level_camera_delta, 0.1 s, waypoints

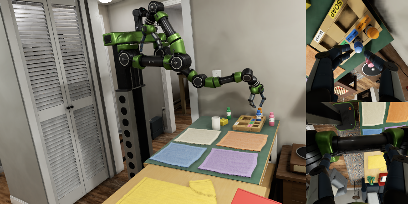R -14 -5 1492, 0 100 0, 84 0 -54, 126, tips 0 -75 146, 12 74 147, -12 74 147. L 690 477 1638, -2 100 -1, 99 2 12, 32, tips 0 25 145, 12 -24 146, -12 -24 146. Base. Camera 1437, -3 22 98, 99 12 0

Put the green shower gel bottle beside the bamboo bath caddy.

R500500501500500500500 L465487535501490498501t500499500i500500500m500499500 B500500500
